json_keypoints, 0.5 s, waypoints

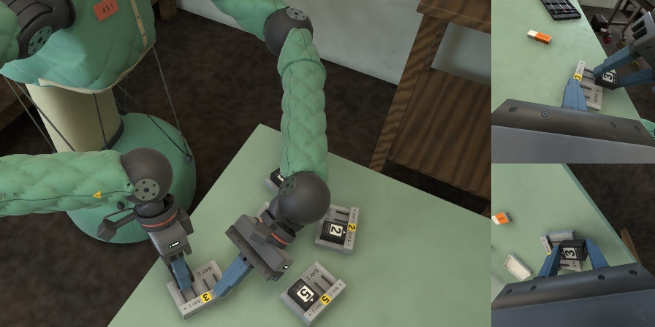R 643 -533 31, 31 -21 -93, -77 51 -38, 48. L 728 -528 39, -35 -75 -56, -90 43 0, 0. Camera 897 -807 795, -26 56 -78, 90 44 1
{"right": {"points": [605.1, -508.0, 141.9, 668.8, -550.4, 43.4, 616.4, -515.7, 18.0]}, "left": {"points": [770.1, -438.6, 106.9, 718.6, -523.9, 39.3, 736.6, -532.5, 39.4]}}

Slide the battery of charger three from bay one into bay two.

{"right": {"points": [605.5, -512.1, 140.0, 664.9, -552.4, 39.5, 620.5, -522.4, 17.9]}, "left": {"points": [768.5, -441.0, 93.9, 718.5, -524.8, 23.4, 736.6, -533.2, 23.3]}}
